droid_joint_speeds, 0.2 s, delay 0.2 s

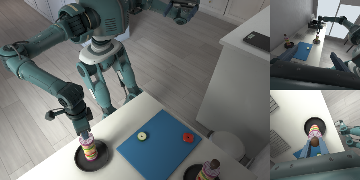R joints 114 79 -115 88 -85 89 121, 424 -505 204, 0 1 -100, -92 39 0, 27. L joints 55 39 -16 116 -71 80 -24, 403 98 435, 11 -93 -36, -99 -7 -12, 110. Torso joints 417. Base. Camera 829 -681 853, -45 52 -72, 75 66 0

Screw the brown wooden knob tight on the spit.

[-0.04, -0.02, 0.02, -0.01, -0.02, 0.01, 0.57, 1.00, 0.00, 0.00, 0.00, 0.00, 0.00, 0.00, 0.00, 0.00, 0.000, 0.000, 0.000, 0.00]
